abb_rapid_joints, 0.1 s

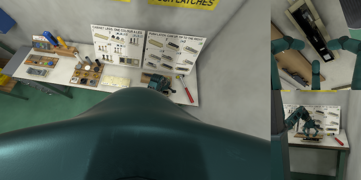R joints 23 2 109 -27 -81 -137, 392 -183 31, 3 0 -100, -37 93 -1, 49, tips 0 -33 137, 28 16 137, -29 17 136. Torso joints 705. Camera 87 2 774, 37 1 -93, 3 -100 0
MoveAbsJ [22.6,2.0,109.1,-27.5,-80.5,-136.6], vmax, fine, tool0;
g_MoveTo 49.4;
Set_thumb [0.0,-32.8,136.8];
Set_index [28.4,16.4,136.8];
Set_middle [-28.9,16.7,136.5];
Set_torso [705.1];

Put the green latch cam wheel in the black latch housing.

MoveAbsJ [23.3,4.8,108.5,-27.0,-82.3,-138.2], vmax, fine, tool0;
g_MoveTo 31.2;
Set_thumb [0.0,-21.8,136.8];
Set_index [18.4,10.4,136.8];
Set_middle [-17.9,10.7,136.5];
